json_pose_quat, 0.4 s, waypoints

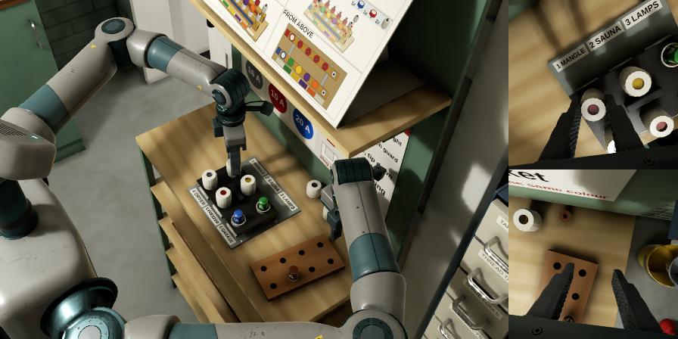R 627 -244 92, 9 0 -100, -5 -100 0, 56. L 572 116 70, 0 0 -100, -44 -90 0, 36. Base. Camera 54 -696 1202, 37 52 -77, 81 -59 -1
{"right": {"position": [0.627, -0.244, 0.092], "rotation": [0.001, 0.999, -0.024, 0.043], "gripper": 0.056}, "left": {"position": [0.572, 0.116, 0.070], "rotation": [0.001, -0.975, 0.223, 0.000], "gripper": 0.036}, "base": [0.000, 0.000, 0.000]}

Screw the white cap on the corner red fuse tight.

{"left": {"gripper": 0.051}}
